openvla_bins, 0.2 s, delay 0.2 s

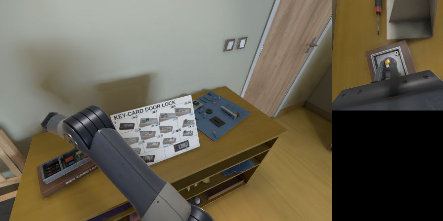R -360 160 798, 36 50 78, 62 50 -61, 14. Base. Camera 734, 0 -77 -64

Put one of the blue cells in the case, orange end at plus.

131 115 112 127 127 127 71 128 128 128
